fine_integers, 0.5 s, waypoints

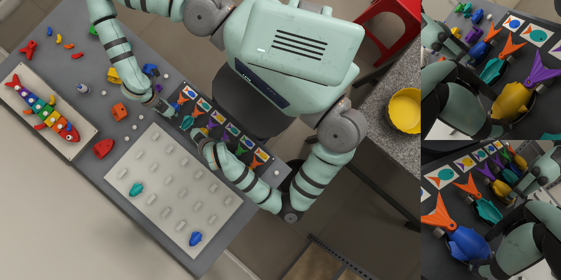R 320 -195 841, -4 -1 -100, 1 100 -1, 19, tips 12 16 105, 12 58 106, 6 37 53. L 319 -54 841, 0 0 -100, 1 100 0, 19, tips 13 -16 104, 13 -59 105, 6 -38 53. Base. Camera 368 40 1838, -7 -6 -100, -66 75 0
32011,-19469,84081,-131,-30977,201,1902,1249,1591,10453,1219,5823,10552,573,3684,5297,31915,-5441,84073,-214,-31395,9,1924,1294,-1646,10420,1294,-5876,10546,559,-3784,5295,0,0,0

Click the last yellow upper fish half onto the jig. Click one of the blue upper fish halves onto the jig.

32019,-19452,85144,-127,-30973,196,2441,1249,1291,10453,1221,6477,10556,474,3632,6139,31877,-5375,85173,-201,-31381,13,2368,1294,-1346,10420,1289,-6437,10549,560,-3653,6214,4,2,-1
